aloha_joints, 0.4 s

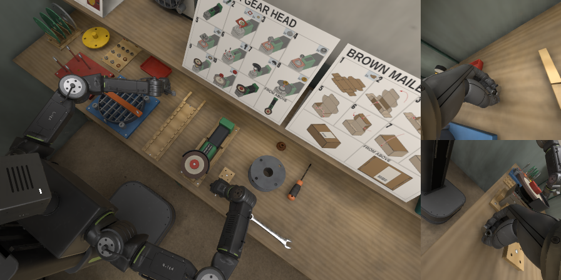R joints 112 83 -126 98 129 -71 -88, 400 -378 12, 0 0 -100, -2 100 0, 13, tips 13 25 105, 20 50 106, 5 52 105, -9 34 56, -18 33 50. L joints 98 15 -117 67 68 -66 92, 675 120 13, 0 0 -100, -87 -50 0, 12, tips 12 -26 105, 20 -51 106, 6 -51 106, -8 -33 56, -18 -33 50. Torso joints 613. Base. Camera 273 -409 1013, 29 18 -94, 57 -82 2
[1.704, 0.266, -2.044, 1.164, 1.179, -1.158, 1.604, 0.15, 0.012, -0.026, 0.105, 0.020, -0.051, 0.106, 0.006, -0.051, 0.106, -0.008, -0.033, 0.056, -0.018, -0.033, 0.050, 1.960, 1.455, -2.194, 1.714, 2.243, -1.246, -1.536, 0.16, 0.013, 0.025, 0.105, 0.020, 0.050, 0.106, 0.005, 0.052, 0.105, -0.009, 0.034, 0.056, -0.018, 0.033, 0.050, 0.613, 0.000, 0.000, 0.000]

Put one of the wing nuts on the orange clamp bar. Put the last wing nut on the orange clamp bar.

[1.702, 0.264, -2.045, 1.161, 1.179, -1.158, 1.603, 0.00, 0.014, -0.040, 0.100, 0.019, -0.043, 0.103, 0.005, -0.046, 0.103, -0.008, -0.033, 0.053, -0.018, -0.033, 0.048, 1.959, 1.454, -2.195, 1.712, 2.244, -1.244, -1.538, 0.00, 0.014, 0.035, 0.102, 0.019, 0.045, 0.104, 0.005, 0.048, 0.104, -0.009, 0.034, 0.054, -0.017, 0.033, 0.048, 0.613, 0.000, 0.000, 0.000]
